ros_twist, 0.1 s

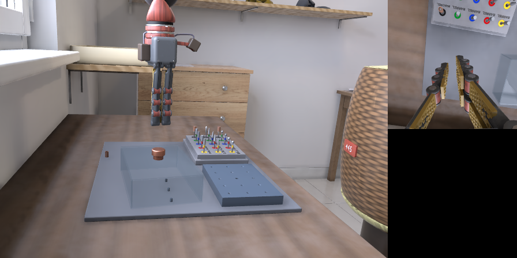R 647 -17 92, -1 -2 -100, -42 91 -1, 14. Camera 546 726 251, 2 -97 -24, -100 -4 6

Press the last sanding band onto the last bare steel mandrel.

twist: {linear: {x: 0.187, y: 0.130, z: -0.003}, angular: {x: 0.00, y: 0.00, z: 0.00}}
gripper: {position: 0.014}
